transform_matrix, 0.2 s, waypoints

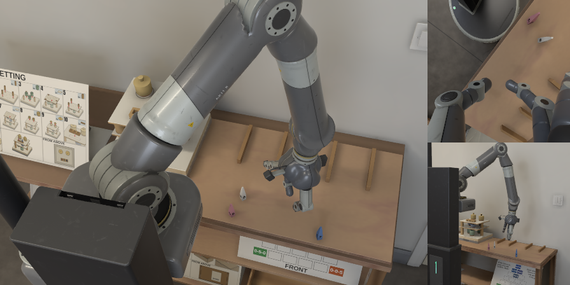R 341 -280 156, -5 9 -100, 84 54 0, 26, tips 0 -26 175, 30 121 161, 0 24 178, -30 122 159. Camera -404 -336 1302, 60 21 -77, 25 -97 -7
matrix: -0.534 0.844 -0.049 0.341 0.840 0.536 0.086 -0.280 0.099 0.004 -0.995 0.156; gripper: 0.026; thumb: 0.000 -0.026 0.175; index: 0.030 0.121 0.161; middle: 0.000 0.024 0.178; ring: -0.030 0.122 0.159

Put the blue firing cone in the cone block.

matrix: -0.461 0.886 -0.054 0.326 0.880 0.464 0.105 -0.324 0.118 0.001 -0.993 0.141; thumb: 0.000 -0.027 0.176; index: 0.030 0.125 0.157; ring: -0.030 0.126 0.156
